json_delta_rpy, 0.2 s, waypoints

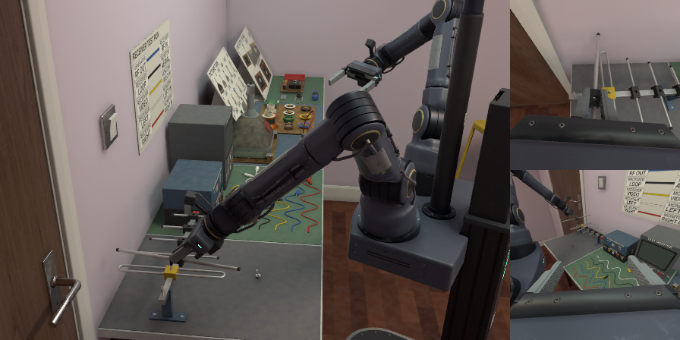R 384 -280 358, 24 93 -28, 97 -23 7, 110. L 422 563 177, 68 22 -70, 31 -95 0, 17. Base. Camera -321 1420 958, 47 -76 -45, -85 -53 1

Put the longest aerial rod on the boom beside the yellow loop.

{"right": {"position": {"x": -0.2, "y": 0.3, "z": 0.1}}, "left": {"position": {"x": 1.5, "y": 42.1, "z": -18.1}, "rotation": {"roll": -0.1, "pitch": 0.8, "yaw": 6.5}, "grip": 0.00}, "base": {"forward": -0.1, "left": 0.1, "turn_left": 0.0}}
